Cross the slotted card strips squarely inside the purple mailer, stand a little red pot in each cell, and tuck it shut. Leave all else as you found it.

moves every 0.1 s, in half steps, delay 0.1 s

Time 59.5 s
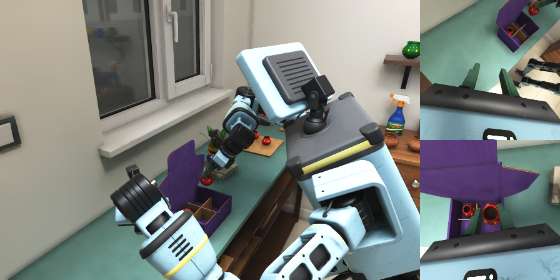C523 R494651504441579517528500596035e537597570 L462626407493577564599500511044e521632350

R487516490500496500500
R494506495500498500500
hold
hold
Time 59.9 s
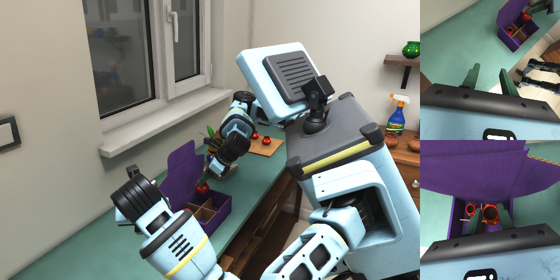C523 R491654502440579515525500597035e536599569 L462626407493577564599500511044e521632350

hold
R495504506
R490510510
R488520513
R488530513e502512507
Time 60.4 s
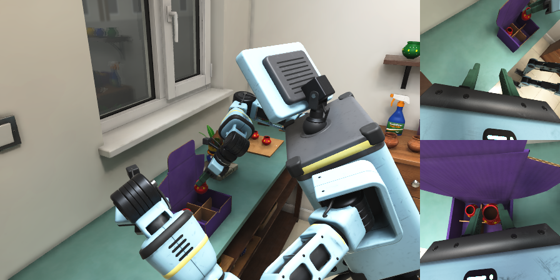C523 R490656504441579516525500597035e536600570 L462626407493577564599500511044e521632350

R492542509e500516506
R496550504
R499552501
R500550500
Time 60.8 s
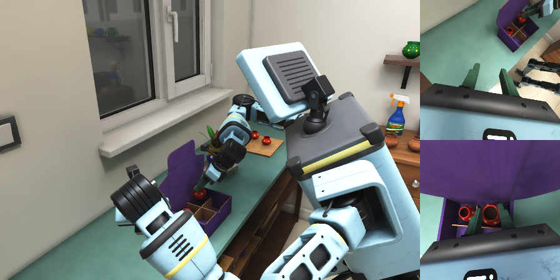C523 R488665505441579516525500597035e536606571 L462626407493577564599500511044e521632350

R500542500
R500532500
R500518500
R500510500500500500510
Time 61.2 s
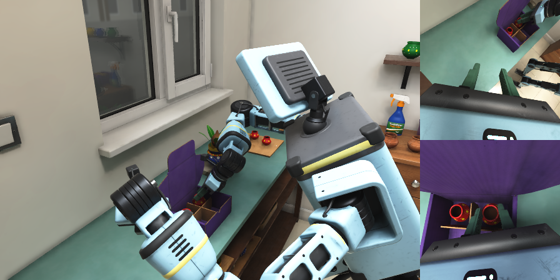C523 R488674505441579515525500597035e535610570 L462626407493577564599500511044e521632350

hold
hold
hold
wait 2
R500494500
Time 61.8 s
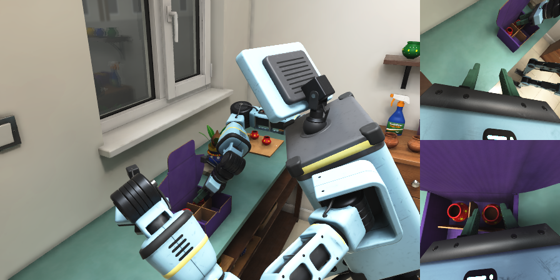C523 R488674505441579515525500597045e535611570 L462626407493577564599500511044e521632350

R500484500e500484497
R500472500
R503460500
R510450510500504500500
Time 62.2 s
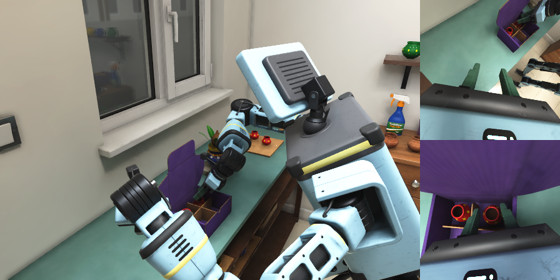C523 R489669505440579515525500597045e535607571 L462626407493577564599500511044e521632350

R516444521500510500500
R526440536500516497500e520462522 Le499500501
R538438550500520497500e529458530
R546438562500522500500e539464543
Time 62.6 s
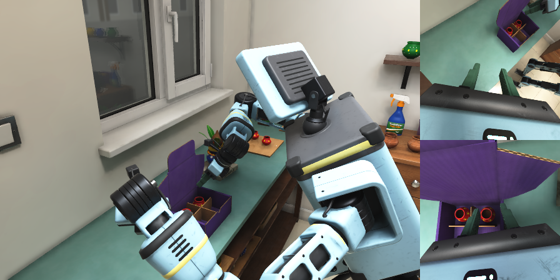C523 R494655513443579522536500593045e540599576 L462626407493577564599500511044e521632350

R547442569499522499500e548468548
R545442575500520497500e555472552
R540442577500518497500e561474552
R538444580500518497500e567478552
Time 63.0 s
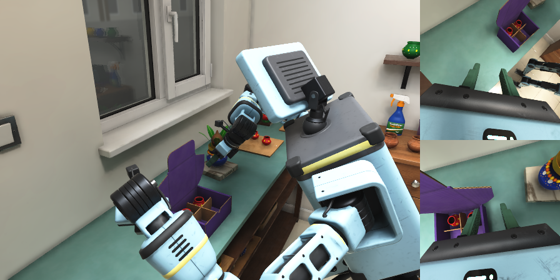C523 R504643529448580529549500587045e552593587 L462625407493577564599500511044e521632350

R536446581501518499500e569482549
R535450585500516500500
R534452587499516499500
R534458590500516497500
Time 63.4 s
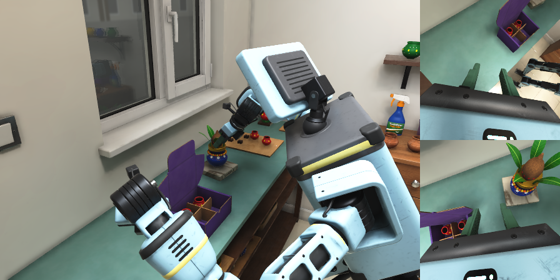C523 R512631547452581535560500580045e569591598 L462626407493577564599500511044e521632350

R534462590501514499511
R537470592500514500500e587516536
R538476594500514500500
R541484594500514500500
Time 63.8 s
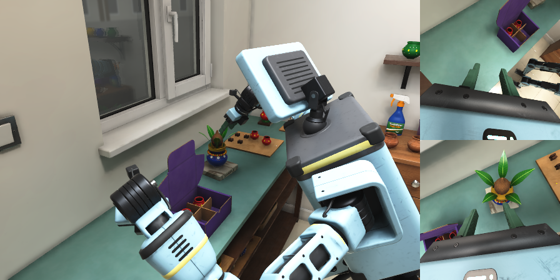C523 R520624567457581540568500574056e588595607 L462626407493577564599500511044e521632350

R544492594500514500500
R548500592503514500500
R551508589503514500500
R553518586501512501500
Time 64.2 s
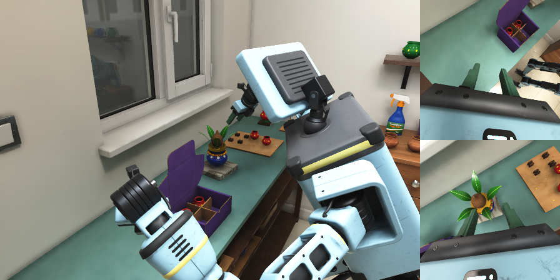C523 R530624587461581544575500566056e607605610 L462626407493577564599500511044e521632350

R553524586501512501500
R556530583503512500500
R557534579503512500500
R559536578501512501500
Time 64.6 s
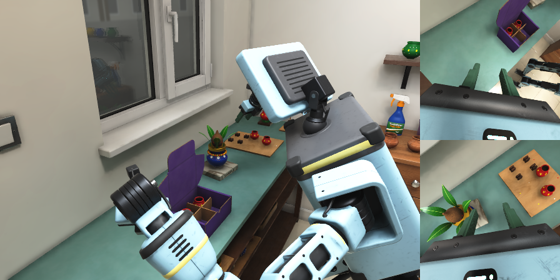C523 R542630606465580549580499560056e627615608 L462626407493577564599500511044e521632350

R559540575501510501500
R560542573501510501500e575542467
R559544572500510500500
R560544570500508500500
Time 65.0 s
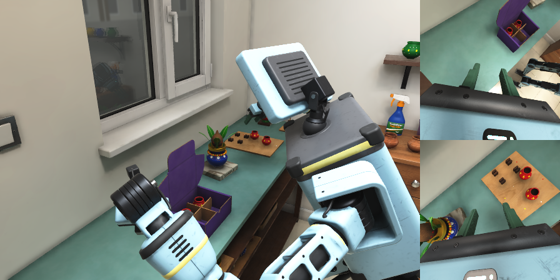C523 R555640622468580551585500553056e644624601 L462626407493577564599500511044e521632350

R561546569503508500500e561526459
R561548566503508500500e555526459
R560548568501508501500e548522460
R563548568501508501500e546520461
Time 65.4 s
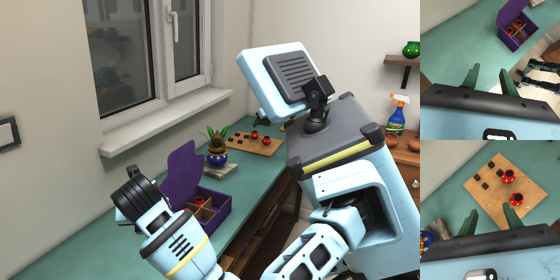C523 R568650637471579554588500548056e657629592 L462626407493577564599500511044e521632350

R561548566501506501500e536516465
R554550559501506499500e525514474
R542552551e514512483
R524550539500502500500
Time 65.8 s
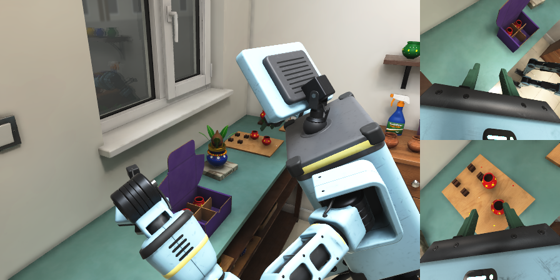C523 R580661650473579556589499545056e663632586 L462626407493577564599500511044e521632350

R509544528501502501500
R502532516
R499520507
R497510503
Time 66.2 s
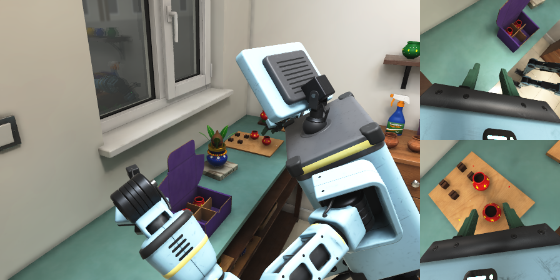C523 R581668654473578556590499544056e663633586 L462626407493577564599500511044e521632350

hold
hold
hold
R499504501
R497510503499500501500
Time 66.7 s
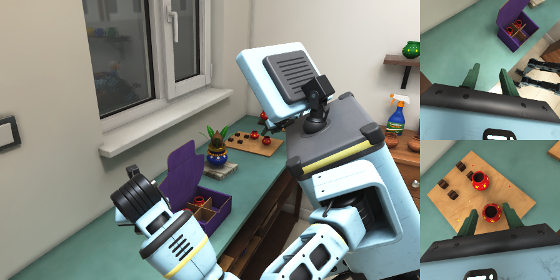C523 R581669655473578556590499544056e663633586 L462626407493577564599500511044e521632350

R496518504
R496524504e496508502
R497520506e497510500
R499514504
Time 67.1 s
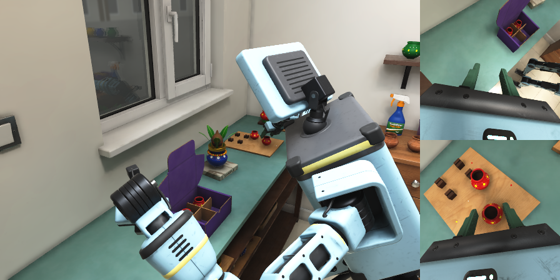C523 R580674656473578556590500544056e662634587 L462626407493577564599500511044e521632350

hold
hold
R500500500500500500466
hold
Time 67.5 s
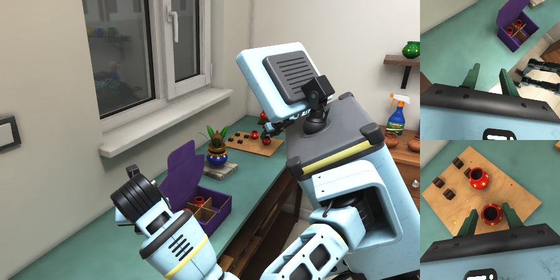C523 R580674656473578556590500544054e662634587 L462626407493577564599500511044e521632350

hold
hold
hold
hold
R500496500
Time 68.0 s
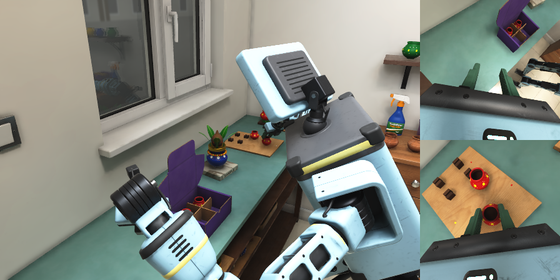C523 R580674656473578556590500544036e662634587 L462626407493577564599500511044e521632350

R499490499
R497476497
R494462492500498500500
R485452478499494499500e499492504
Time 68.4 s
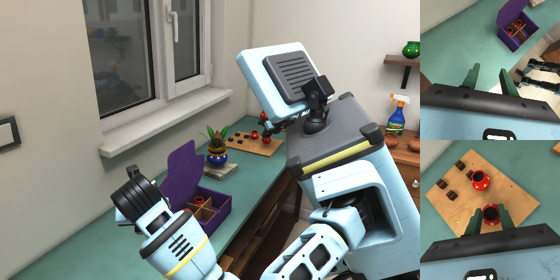C523 R579669655472578556590500544036e662633587 L462626407493577564599500511044e521632350

R475444463499490499500e493494507
R463438446499486499500e495492509
R456436433499486499500e485490516
R450436428499486499500
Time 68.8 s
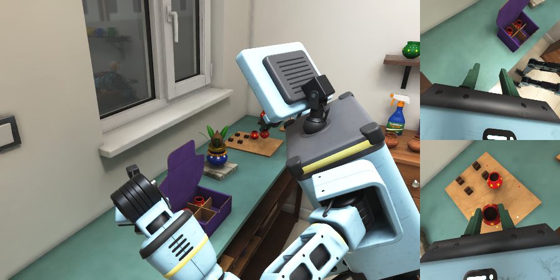C523 R572656644468579552585500552036e660631589 L462626407493577564599500511044e521632350

R448436426497486500500
R448436424497486500500
R448436424499486499500e459484535
R447438422500486500500e449484537
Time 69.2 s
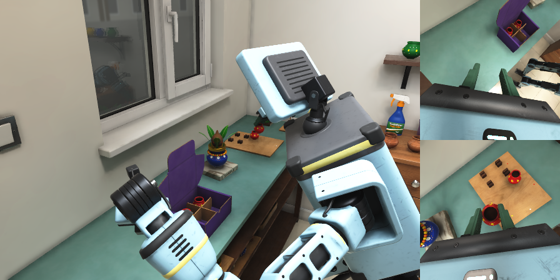C523 R561642627463580548579500561036e652627596 L462626407493577564599500511044e521632350

R447438422500486500500e444476538
R447438422499486499500e433468541
R447442422499486499500e430456539
R444444420497484500500
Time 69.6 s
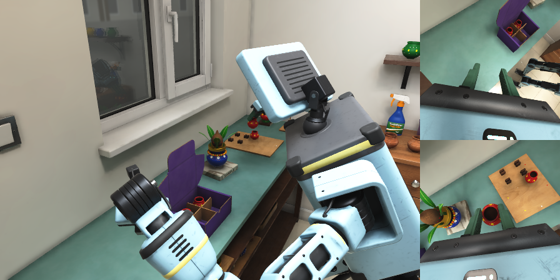C523 R549629610459580544572500569036e638620604 L462626407493577564599500511044e521632350

R444446417497484500500
R444450417500484500500
R442456415500484500500
R441464411500482500500
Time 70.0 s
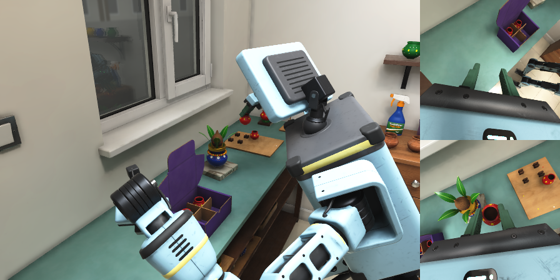C523 R537618592454581538563500577036e618610610 L462626407493577564599500511044e521632350

R444472408500482500500
R446484405500484500500
R448494404500484500500e409456488
R449506400499486499500e410454481
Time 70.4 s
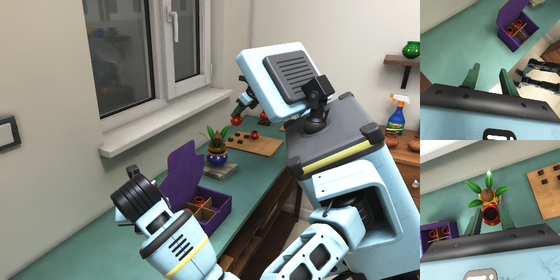C523 R525614571450581532553499585036e596600609 L462626407493577564599500511044e521632350

R453512401499488501500e412460474
R458522399499488501500e409470469
R462528398500488500500e406472460
R465534401500490500500e407478453
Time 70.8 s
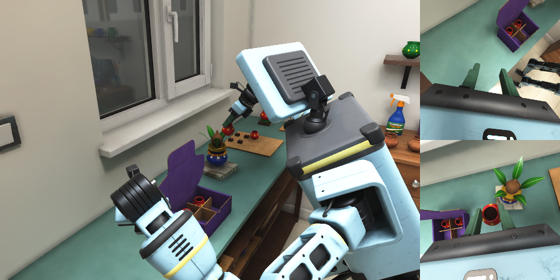C523 R516618549448581527546500589036e576592602 L462625407493577564599500511044e521632350

R466538402500492500500e407486447
R470540400499492501500e409490442
R472542402499492501500e413494435
R473544403500492500500e416500429
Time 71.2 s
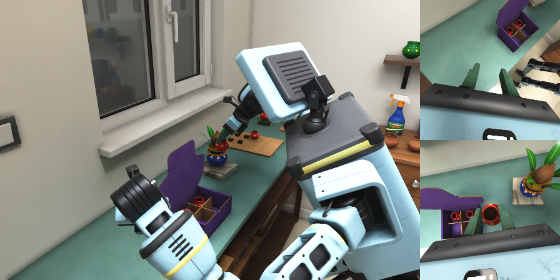C523 R508628524446581524540500592036e555590589 L462626407493577564599500511044e521632350

R475546402500492500500e424494423
R476546403499492501500e433496417
R477546402500492503500e435504417
R479548403500490503500
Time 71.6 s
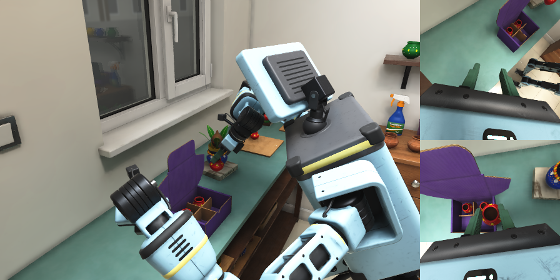C523 R504637506444580521535500594036e539590571 L462626407493577564599500511044e521632350

R477548402500490503500
R478548404500490503500
R478548410501490501500
R478542424500490500500e474520431
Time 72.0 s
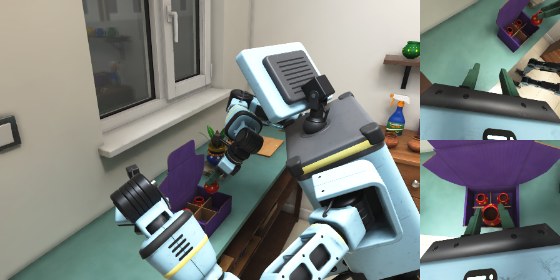C523 R499648485442579518528499596036e529595551 L462626407493577564599500511044e521632350

R480536443499492501500
R485524466
R490514485
R496506496
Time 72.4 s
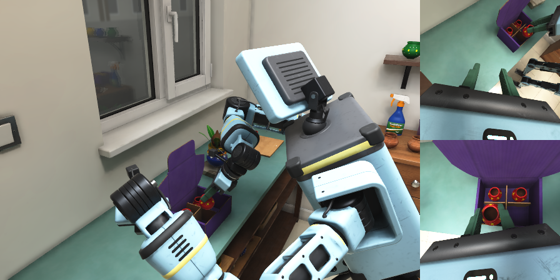C523 R495654476440579515525500597036e526598544 L462625407493577564599500511044e521632350

R499502499
hold
R500500500
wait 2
R497506503
R493514504501500501500
